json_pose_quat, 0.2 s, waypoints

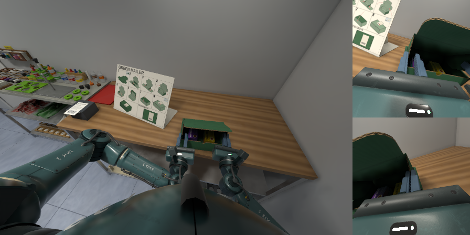R 472 -184 104, 99 -11 0, -11 -99 -8, 2. L 451 12 105, 100 -6 -2, -6 -100 3, 17. Base. Head 6 44. Camera 111 8 554, 72 8 -69, 10 -99 0
{"right": {"position": [0.472, -0.184, 0.104], "rotation": [0.011, 0.703, -0.066, 0.708], "gripper": 0.002}, "left": {"position": [0.451, 0.012, 0.105], "rotation": [0.031, 0.714, -0.009, 0.699], "gripper": 0.017}, "base": [0.000, 0.000, 0.000], "head": [0.105, 0.768]}

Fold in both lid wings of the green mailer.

{"right": {"position": [0.473, -0.184, 0.103], "rotation": [0.014, 0.704, -0.067, 0.707], "gripper": 0.000}, "left": {"position": [0.445, 0.030, 0.111], "rotation": [0.073, 0.710, -0.053, 0.699]}}
